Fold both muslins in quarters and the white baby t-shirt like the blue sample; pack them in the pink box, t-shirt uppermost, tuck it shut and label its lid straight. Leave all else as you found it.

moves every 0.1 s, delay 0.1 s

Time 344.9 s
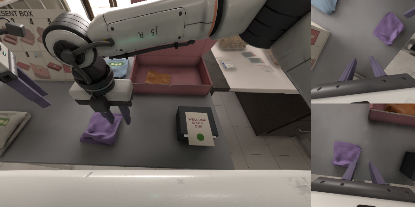C555 R465591296500600499600500495046e539515301 L397581311500600497557497418051e362530248 E500555

R483505501 L467499499501517500500
R488505502 L466500499501518501500
R493506502 L465501499501517500500
R496506500500500501500 L463501499501516500500
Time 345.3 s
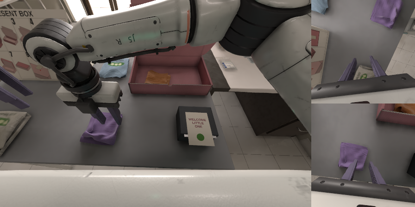C555 R458594296499600500600501495046e533517300 L382581311500600499534499406051e360532242 E500555

R498506500 L463503499501515500500
R500507500 L463506499501514501500
R501507500 L466508499500513501500
R500506500 L469508499500511501500
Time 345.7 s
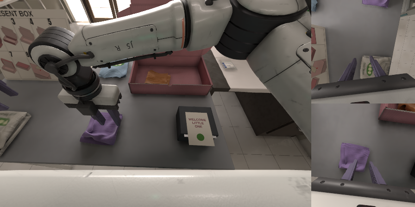C555 R458597296498600500600502495046e533519300 L366583311501600500512500401051e360534238 E500555

R500505500 L473507500500509500500
R500504500 L476507500500508500500
R500504500 L481506500500506501500
R500503500 L486504500500505501500
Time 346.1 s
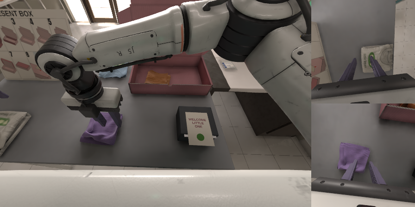C555 R458599296498600500600502495046e533520300 L354586311501600500498500400051e360534238 E500555

R500502500 L490503500
L494502500501502500500
hold
R500500500
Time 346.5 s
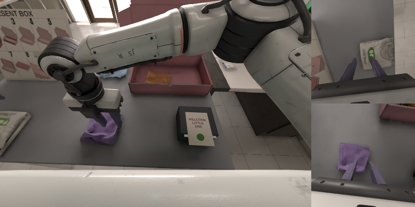C555 R458599296498600500600502495046e533520300 L351587311501600500494500400051e360534237 E500555

hold
hold
R500502500500500500504
R499505500
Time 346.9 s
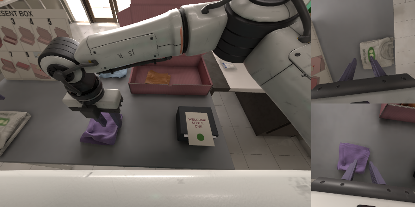C555 R458600296498600500600502495046e533520300 L351587311501600500494500400051e360534237 E500555

R498508500
R498509500
R498509500e496501499
R498510500
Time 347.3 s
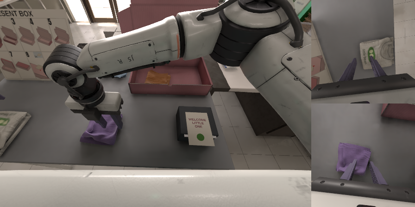C555 R457604296498600500600502495050e532522300 L351587311500600500494500400051e360534237 E500555

R499508500
R499506500
hold
hold
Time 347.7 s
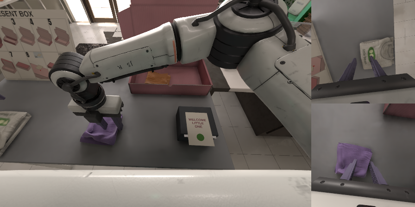C555 R456606296498600500600502495050e531523300 L351587311500600500494500400051e360534237 E500555

hold
R500500500
R500502500
R500504500
R500504500
hold
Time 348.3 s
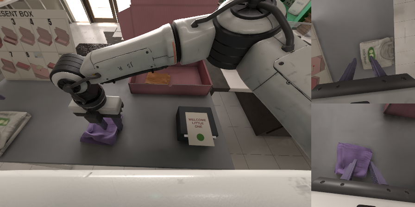C555 R456607296498600500600502495050e531523300 L351587311500600500494500400051e360534237 E500555

hold
hold
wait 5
R500503500499500499496
R499503500
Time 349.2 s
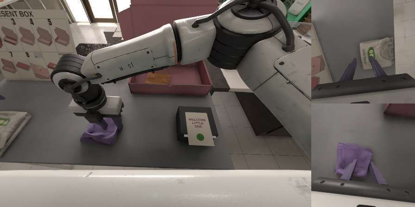C555 R456607296498600500600502495050e531524300 L351587311500600500494500400051e360534237 E500555

R498503500500500499492
R498503500e497507500
R498503500500500499488
R499503500
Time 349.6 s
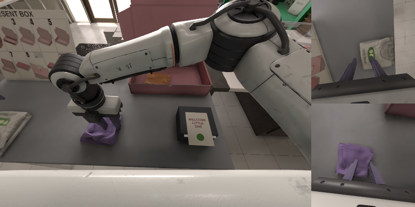C555 R455607296498600500600502495038e530525300 L351587311500600500494500400051e360534237 E500555

R499504500500500499496
R498504500
R499503500500500500496e499509501
R498503500
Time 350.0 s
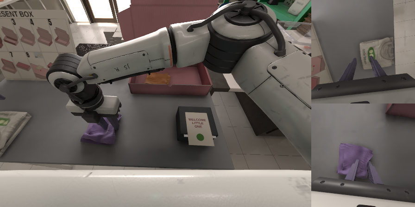C555 R454607297498600500600502494030e530526300 L351587311500600500494500400051e360534237 E500555

R499504500500500499496
R498504499500500499500e498509500
R498503499500500500496
R498503500e498509500
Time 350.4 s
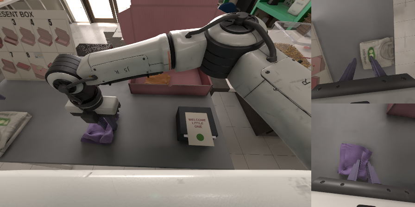C555 R453607296497600500600503494022e529529300 L351588311500600500494500400051e360534237 E500555

R498504500500500500497
R498504500
R498503500499500500496
R498503500
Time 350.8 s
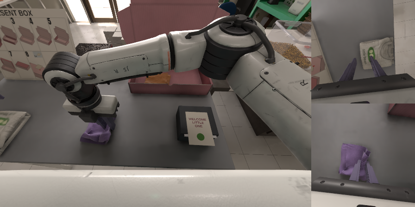C555 R452606297497600500600503494016e529530300 L351586311500600500494500400051e360534238 E500555

R498503500
hold
R500504500500500500492
R500504500500500500492
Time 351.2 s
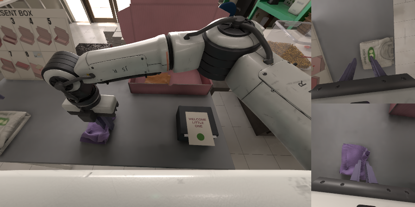C555 R452606297497600500600503494009e529530300 L351587311500600500494500400051e360534238 E500555

R500503500500500500495
R500503500500500499495
R500504500
hold
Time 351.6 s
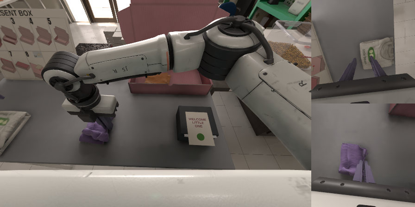C555 R452606297497600500600503494006e529530300 L351587311500600500494500400051e360534238 E500555

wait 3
R500503500
hold
hold
R500499500500500500500
R500497500
R500495500
R501492500500499501500
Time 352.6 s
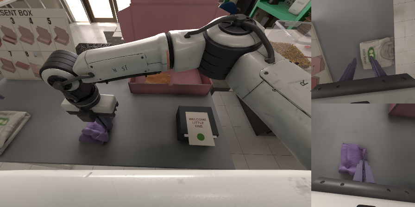C555 R452605297497600500600503494006e529529300 L351587311501600500494500400051e360534237 E500555

R501488500
R501484500500500501500
R501481500500500501500
R503478500500500501500
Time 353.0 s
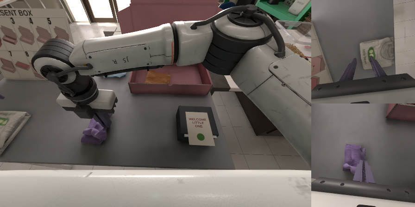C555 R453598297495600500600505495006e531526300 L351587311501600500494500400051e360534237 E500555

R504475500500500501500
R505472500
R506471501
R508471502500500501500
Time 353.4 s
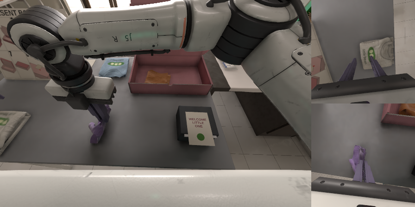C555 R455586297494600500600506495006e534520300 L351587311501600500494500400051e360534237 E500555

R511473503
R514474504
R517474506
R520475508500500500500
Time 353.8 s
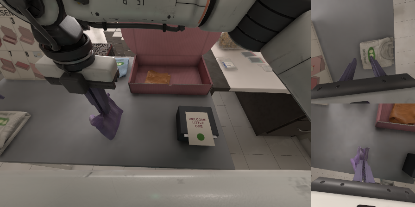C555 R461574299493600501600507495006e541514301 L351587311501600500494500400051e360534237 E500555

R522477510
R524480512500500500500
R524484512
R523487513500500500500
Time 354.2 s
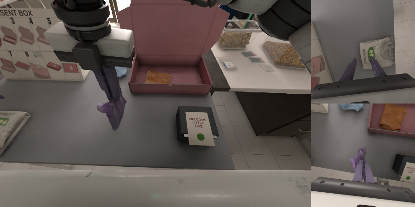C555 R471565303492600501600508495006e551511301 L351587311501600500494500400051e360534237 E500555

R522491514500500501500
R523494515501500501500
R523495516501500501500
R523495517501500501500
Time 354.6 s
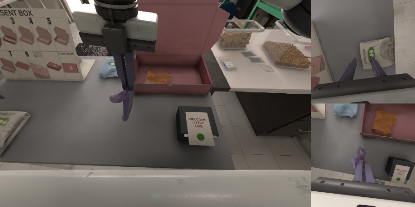C555 R481561310490599502599510495006e561511302 L351587311501600500494500400051e360534237 E500555

R524496519502500501500
R525496521
R524496522501500500500
R523497523501500501500
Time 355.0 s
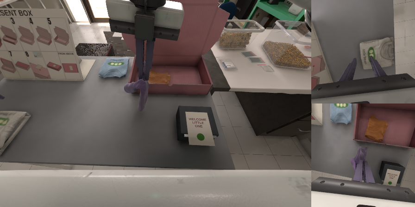C555 R492559319488599504599512496006e571513301 L351587311501600500494500400051e360534237 E500555

R523497524502500501500
R523497524502500501500
R521498524
R520499525502501501500
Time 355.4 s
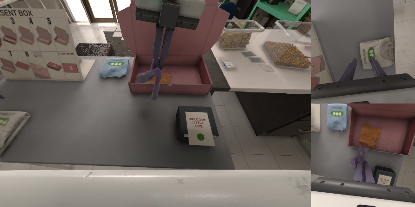C555 R502558329486599505599514496006e578514300 L351587311501600500494500400051e360534237 E500555

R519499525
R517499526502500501500
R515501527
R514503528502500502500
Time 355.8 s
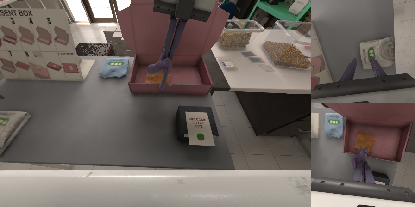C555 R510558341485599508599516496006e581516299 L351587311501600500494500400051e360534237 E500555

R514505530502500502500
R513505530502500502500
R510507529502500502500
R508509526502500502500
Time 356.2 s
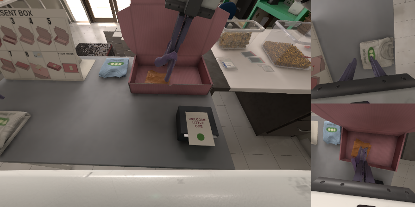C555 R516561354481598510598519497006e582519300 L351587311500600500494500400051e360534237 E500555

R506510521
R504510516502500501500
R502512511501500502500
R502513509500500502500
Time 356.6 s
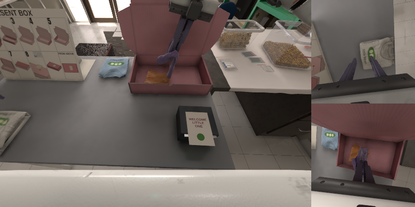C555 R518565361479597511598522497006e581522301 L351587311501600500494500400051e360534237 E500555

R501512507500500502500
R500511504
R501507503501500501500
R501504502
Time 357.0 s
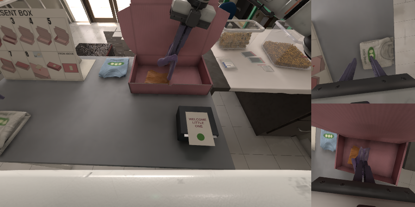C555 R518570363477597512597524498006e582525301 L351587311501600500494500400051e360534237 E500555

hold
hold
hold
hold
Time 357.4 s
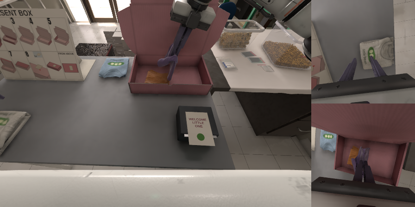C555 R518570364476596512597524498006e582525301 L351587311501600500494500400051e360534237 E500555

hold
hold
hold
hold
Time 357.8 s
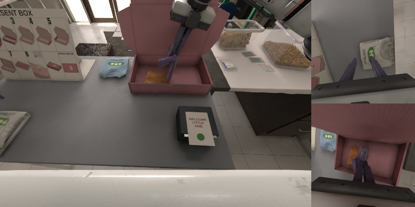C555 R518570364476596512597524498006e582525301 L351587311501600500494500400051e360534237 E500555

hold
hold
hold
hold
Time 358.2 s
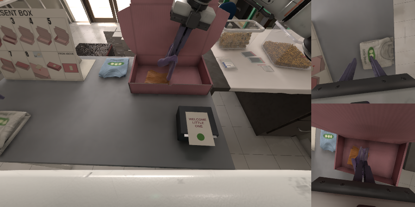C555 R518570364476596512597524498006e582525301 L351587311501600500494500400051e360534237 E500555

R501501500499500501500
R502503500
R504505500500500502500
R505507500500500503500
